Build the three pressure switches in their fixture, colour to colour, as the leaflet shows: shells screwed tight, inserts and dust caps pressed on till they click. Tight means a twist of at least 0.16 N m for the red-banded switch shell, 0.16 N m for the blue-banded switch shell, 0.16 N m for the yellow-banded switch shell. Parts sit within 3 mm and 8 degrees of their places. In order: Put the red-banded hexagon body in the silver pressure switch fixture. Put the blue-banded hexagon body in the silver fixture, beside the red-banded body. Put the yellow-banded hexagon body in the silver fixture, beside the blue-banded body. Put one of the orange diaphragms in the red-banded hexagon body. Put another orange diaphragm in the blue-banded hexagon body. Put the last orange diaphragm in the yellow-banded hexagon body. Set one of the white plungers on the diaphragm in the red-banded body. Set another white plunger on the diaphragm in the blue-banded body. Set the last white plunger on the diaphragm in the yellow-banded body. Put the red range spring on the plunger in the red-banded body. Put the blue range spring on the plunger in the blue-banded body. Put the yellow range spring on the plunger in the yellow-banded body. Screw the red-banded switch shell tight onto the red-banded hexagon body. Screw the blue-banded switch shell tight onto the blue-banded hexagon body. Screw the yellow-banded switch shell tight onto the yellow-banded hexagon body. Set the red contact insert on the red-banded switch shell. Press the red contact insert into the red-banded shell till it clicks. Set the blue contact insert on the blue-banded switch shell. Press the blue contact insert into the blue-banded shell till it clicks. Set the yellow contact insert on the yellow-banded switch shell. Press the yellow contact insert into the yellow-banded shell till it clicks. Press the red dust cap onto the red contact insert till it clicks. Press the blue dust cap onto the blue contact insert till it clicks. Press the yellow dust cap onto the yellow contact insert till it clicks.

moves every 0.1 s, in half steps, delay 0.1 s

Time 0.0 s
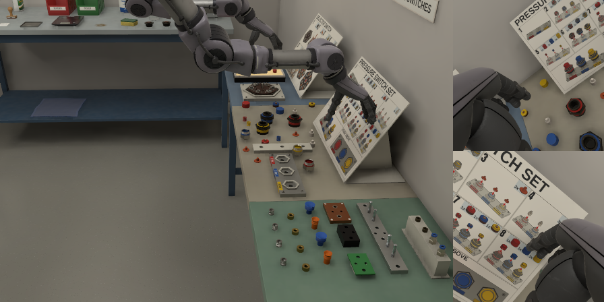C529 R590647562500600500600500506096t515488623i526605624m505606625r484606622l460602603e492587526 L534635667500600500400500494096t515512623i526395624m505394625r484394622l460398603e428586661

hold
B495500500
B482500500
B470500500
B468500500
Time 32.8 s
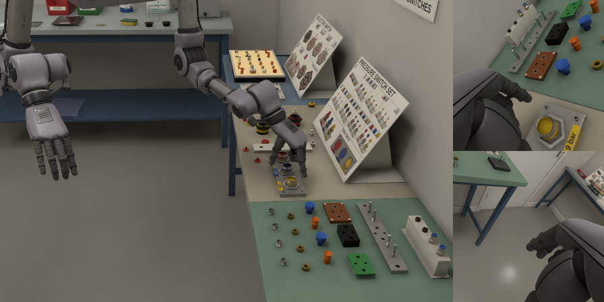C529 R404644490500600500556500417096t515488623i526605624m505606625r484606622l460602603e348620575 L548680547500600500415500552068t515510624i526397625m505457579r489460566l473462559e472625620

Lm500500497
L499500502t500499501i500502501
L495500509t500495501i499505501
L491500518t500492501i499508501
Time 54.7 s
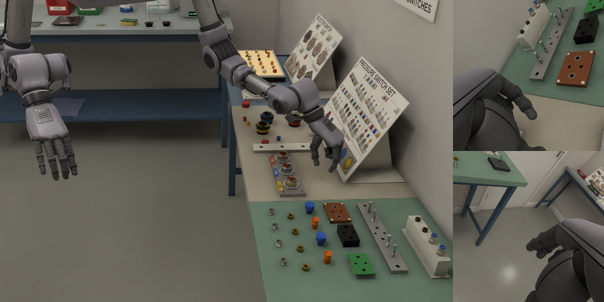C529 R404644490500600500556500417096t515488623i526605624m505606625r484606622l460602603e348620575 L576680550500600500421500561020t515478625i523429626m505457574r489460566l473462559e498620619

L521516505
hold
hold
hold
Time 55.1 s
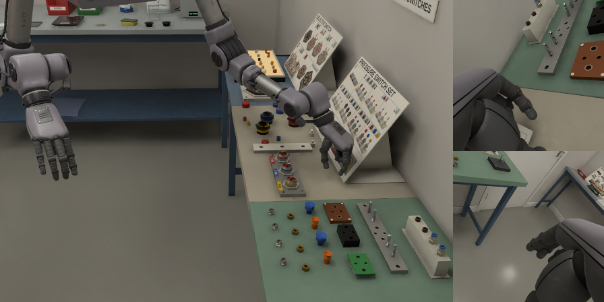C529 R404644490500600500556500417096t515488623i526605624m505606625r484606622l460602603e348620575 L582684552500600500421500561020t515478625i523429626m505457574r489460566l473462559e502618617

hold
L498500525500508500500
L497498552500514500500
L494496583502514501500
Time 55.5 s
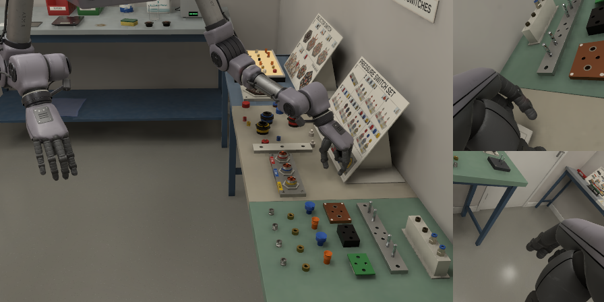C529 R404644490500600500556500417096t515488623i526605624m505606625r484606622l460602603e348620575 L582684552500600500421500561020t515478625i523429626m505457574r489460566l473462559e502618619

L493494597500514500500
L492494606500514500500
L493494610500516500500
L494494608499514502500
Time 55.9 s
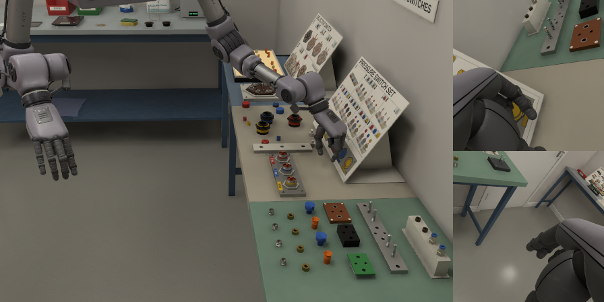C529 R404644490500600500556500417096t515488623i526605624m505606625r484606622l460602603e348620575 L580683573501600501429500570020t515478625i523429626m505457574r489460566l473462559e503617642

L494496612499514502500
L494500608499514502500
L493504604499514502500
L495510585500514500500
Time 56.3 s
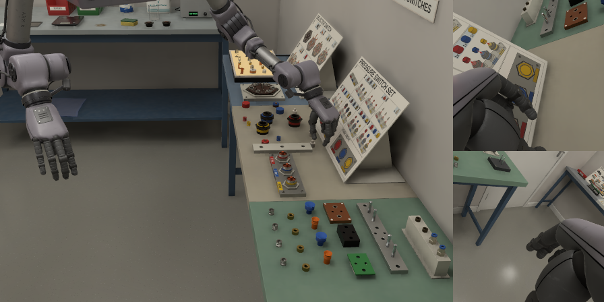C529 R404644490500600500556500417096t515488623i526605624m505606625r484606622l460602603e348620575 L579682596500600501437500578020t515478625i523429626m505457574r489460566l473462559e507606666

L497512563500512500500
L498510535
hold
hold
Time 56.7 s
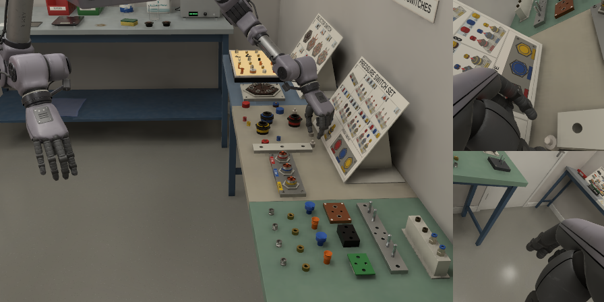C529 R404644490500600500556500417096t515488623i526605624m505606625r484606622l460602603e348620575 L578684611500600500443500582020t515478625i523429626m505457574r489460566l473462559e510597677

hold
L498514499t500497500i500503500
L497530497t500494500i499507500
L497536497t500494500
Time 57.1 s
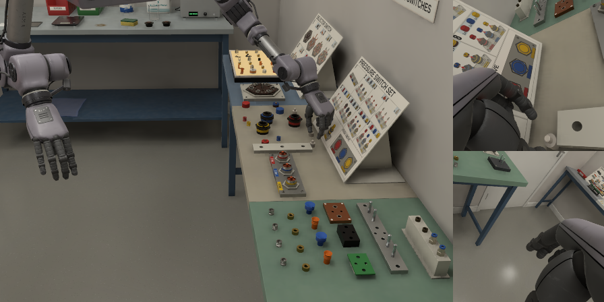C529 R404644490500600500556500417096t515488623i526605624m505606625r484606622l460602603e348620575 L578684611500600500443500582020t515478625i523429626m505457574r489460566l473462559e509598676

L500532500t500495500i499507500
L502528501t500495500i499507500
L498522499t500495500i499507500
Lt500495500i499507500
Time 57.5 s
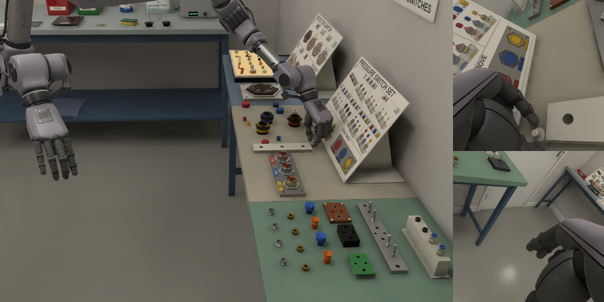C529 R404644490500600500556500417096t515488623i526605624m505606625r484606622l460602603e349620575 L578692610500600500443500582009t515471625i522438626m505457574r489460566l473462559e507603671

L500502500t500498500i500504499
Lt501495498i500507497m500500498r500500499l500500499
L500502500m500500497r500500497l500500498
L500498500i500505498m500500497l500500497
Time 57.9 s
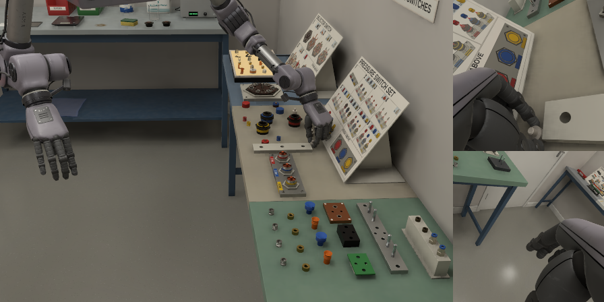C529 R404644490500600500556500417096t515488623i526605624m505606625r484606622l460602603e348620575 L577693610500600500443500582006t515470625i521442626m505457574r489460566l473462559e507604670

L497480497t501495499m500500497r500500497
L492460493500498500500
L476450477500496500500m500500498r500499498l500499498
L457450459500494500500
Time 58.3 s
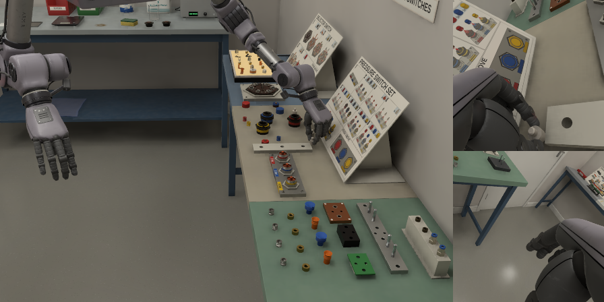C529 R404644490500600500556500417096t515488623i526605624m505606625r484606622l460602603e348620575 L577690610500600500443500582006t515470624i521442626m505457570r489460562l473462556e507602673

L442458443500494500500
L435468437500494500500
L434480434
L433488432499496502500
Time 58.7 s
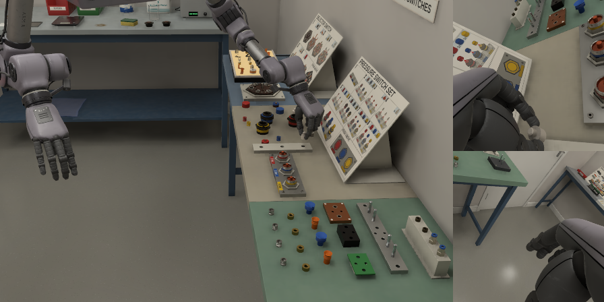C529 R404644490500600500556500417096t515488623i526605624m505606625r484606622l460602603e348620575 L567681600501600501440500580006t515470625i521442626m505457569r488459561l473461555e500604675

L435498437499494502500
L442504441500494500500
L458514458500496500500
L472518471
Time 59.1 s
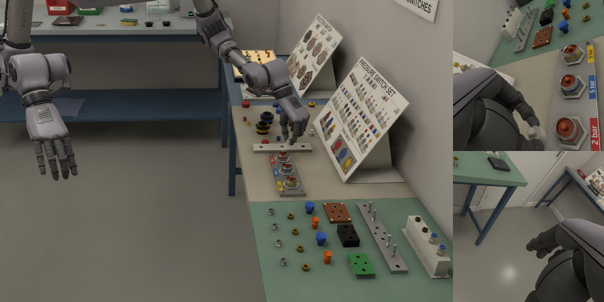C529 R404644490500600500556500417096t515488623i526605624m505606625r484606622l460602603e349620575 L552679585500600501436500577006t515470625i521442626m505457569r488459561l473461555e486615665

L487512489
hold
hold
hold
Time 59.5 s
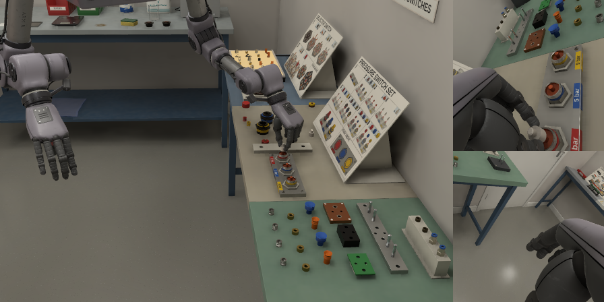C529 R404644490500600500556500417096t515488623i526605624m505606625r484606622l460602603e349620575 L548681581500600501436500576006t515470625i521442626m505457569r488459561l473461555e481618660

hold
L501504498
L501508498
L501510498
L500514500
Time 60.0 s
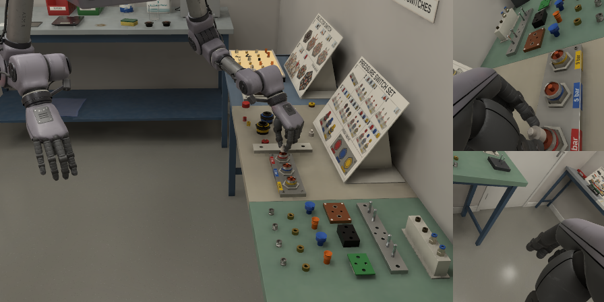C529 R404644490500600500556500417096t515488623i526605624m505606625r484606622l460602603e348620575 L548682581500600501436500577006t515470625i521442626m505457569r488459561l473461555e481618660

L500514500
L500510500
hold
L500502500
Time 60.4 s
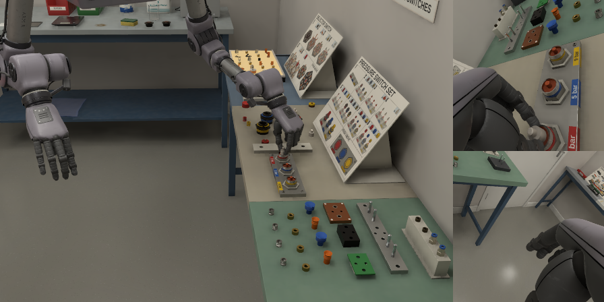C529 R404644490500600500556500417096t515488623i526605624m505606625r484606622l460602603e348620575 L548685581500600501436500576006t515470625i521442626m505457569r488459561l473461555e481619659

hold
hold
L500500500500498500500t501496499i500503499
Lt500499500i500501500
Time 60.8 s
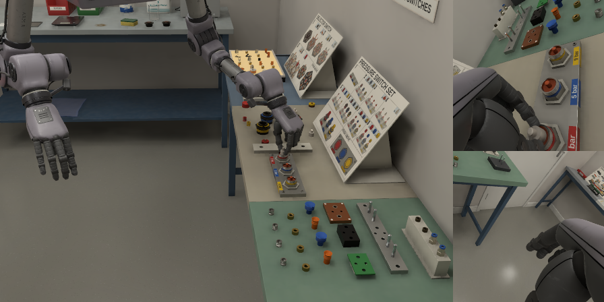C529 R404644490500600500556500417096t515488623i526605624m505606625r484606622l460602603e348620575 L548685581500600501435500576006t515470625i521442626m505457569r488459561l473461555e481619659

L500500500500500500500t500501500i500499500
L500500500500502500500
Lt500501500i500499500
L500496500t500501500i500499500
